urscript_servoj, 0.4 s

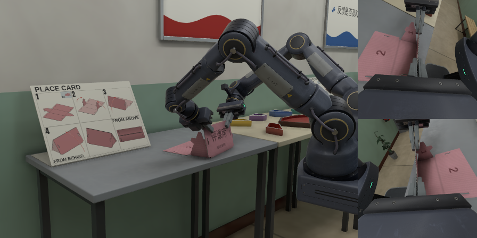R joints -3 48 0 83 39 66 76, 507 -6 99, -19 81 -56, 97 7 -23, 2. L joints 22 41 16 88 26 66 79, 498 132 104, -8 -82 -57, -97 -7 23, 3. Torso joints 427. Camera -172 1211 365, 59 -79 -17, -80 -60 0
servoj([-0.0527, 0.8414, -0.0067, 1.4473, 0.6841, 1.1515, 1.3214]) # right
rq_move(251) # right
servoj([0.3896, 0.7088, 0.2760, 1.5324, 0.4514, 1.1566, 1.3801]) # left
rq_move(249) # left
set_torso([0.427])

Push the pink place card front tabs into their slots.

servoj([-0.0550, 0.8405, -0.0077, 1.4487, 0.6837, 1.1504, 1.3250]) # right
rq_move(219) # right
servoj([0.3893, 0.7110, 0.2757, 1.5311, 0.4511, 1.1557, 1.3794]) # left
rq_move(255) # left
